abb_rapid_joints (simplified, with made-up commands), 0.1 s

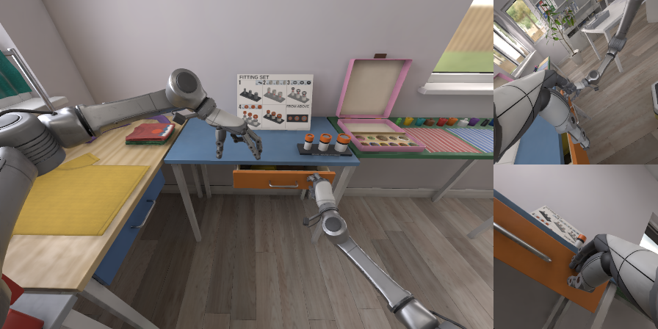R joints 12 32 -24 85 -84 -25 118, 718 -283 692, 85 -1 -53, 53 0 85, 17, tips 16 34 135, 26 67 136, 7 68 135, -10 44 71. L joints 82 51 -70 84 -52 61 125, 596 28 933, -1 -14 -99, 9 99 -14, 104, tips 9 10 133, 26 -112 135, 7 -112 136, -11 -44 72. Torso joints 544. Base. Head 0 38. Camera 141 0 1255, 79 0 -62, 0 -100 0
T_ROB_R: MoveAbsJ [11.9,32.2,-24.4,84.9,-83.8,-24.6,118.4], v10, fine, tool0;
T_ROB_R: g_MoveTo 16.6;
T_ROB_R: Set_thumb [15.9,34.5,134.7];
T_ROB_R: Set_index [25.9,67.1,135.6];
T_ROB_R: Set_middle [7.3,67.5,135.5];
T_ROB_R: Set_ring [-10.5,43.5,71.2];
T_ROB_L: MoveAbsJ [82.3,51.4,-70.4,84.3,-51.7,61.5,125.4], v10, fine, tool0;
T_ROB_L: g_MoveTo 103.7;
T_ROB_L: Set_thumb [8.7,10.3,132.9];
T_ROB_L: Set_index [25.5,-112.5,134.8];
T_ROB_L: Set_middle [7.1,-112.0,135.7];
T_ROB_L: Set_ring [-10.8,-43.5,71.7];
Set_torso [544.3];
Set_base [0.0,0.0,0.0];
Set_head [0.1,38.0];

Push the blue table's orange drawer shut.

T_ROB_R: MoveAbsJ [14.6,31.9,-24.6,81.5,-84.7,-23.9,120.1], v150, fine, tool0;
T_ROB_R: g_MoveTo 18.3;
T_ROB_R: Set_thumb [15.8,34.4,134.7];
T_ROB_R: Set_index [25.7,68.6,135.9];
T_ROB_R: Set_middle [7.6,69.3,136.2];
T_ROB_R: Set_ring [-10.6,43.1,70.7];
T_ROB_L: Set_thumb [8.3,9.8,133.4];
T_ROB_L: Set_index [25.5,-112.7,134.8];
T_ROB_L: Set_middle [7.1,-112.2,135.7];
T_ROB_L: Set_ring [-10.8,-43.6,71.3];
Set_base [0.0,-0.1,0.0];
